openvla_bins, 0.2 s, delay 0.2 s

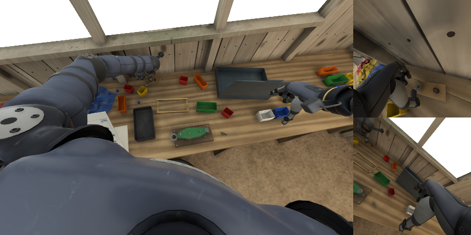R 356 -40 462, 0 41 91, -9 -91 41, 71, tips 15 -12 123, 16 104 124, 6 44 75, -10 40 66, -21 39 60. L -204 -256 876, 0 41 91, 87 45 -20, 20, tips 17 -22 106, 17 -72 108, 6 -44 74, -10 -40 66, -21 -39 59. Base. Head 20 66. Camera 1588, 0 -41 -91

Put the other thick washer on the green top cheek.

128 128 128 128 128 128 187 128 128 128 128 128 128 128 128 128 128 128 128 128 128 128 128 134 139 128 128 128 54 128 128 128 128 128 128 128 128 128 128 128 128 128 128 128 128 128 128 128 128
